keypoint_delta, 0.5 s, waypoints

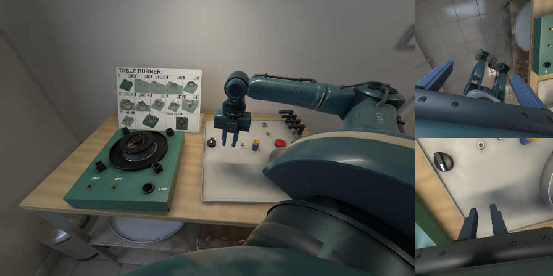R 78 369 415, -1 100 0, 99 1 -17, 24. L -373 126 -38, 0 100 0, 49 0 87, 110. Base. Head -41 40. Camera 1335, 0 64 77, 100 0 0

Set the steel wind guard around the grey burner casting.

R657542494510500507488499493 L500500500500499500500499500 B500500500
